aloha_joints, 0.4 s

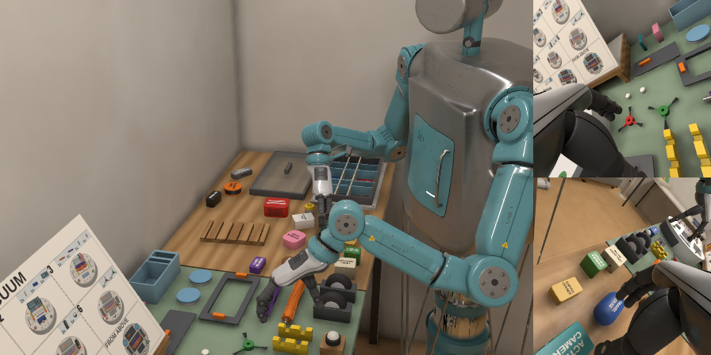R joints 1 27 -6 124 57 -89 -48, 326 -187 860, 0 -1 -100, 26 96 -1, 60, tips 15 9 125, 24 84 125, 6 85 125. L joints 27 25 -20 107 17 -84 25, 524 238 907, 0 0 -100, -100 0 0, 96, tips 15 12 123, 21 -106 124, 4 -106 125. Torso joints 345. Base. Camera 758 1203 1668, -18 -89 -43, -98 21 -3
[0.475, 0.438, -0.342, 1.869, 0.302, -1.458, 0.430, 1.00, 0.015, 0.012, 0.123, 0.021, -0.106, 0.124, 0.004, -0.106, 0.125, 0.009, 0.465, -0.107, 2.165, 0.993, -1.558, -0.840, 0.63, 0.015, 0.009, 0.125, 0.024, 0.084, 0.125, 0.006, 0.085, 0.125, 0.345, 0.000, 0.000, 0.000]

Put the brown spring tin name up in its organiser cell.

[0.475, 0.439, -0.341, 1.870, 0.304, -1.458, 0.430, 1.00, 0.015, 0.012, 0.123, 0.021, -0.106, 0.124, 0.004, -0.106, 0.125, 0.395, 0.314, -0.346, 1.800, 0.982, -1.607, -0.957, 0.63, 0.015, 0.009, 0.125, 0.024, 0.085, 0.125, 0.006, 0.085, 0.125, 0.345, 0.000, 0.000, 0.000]
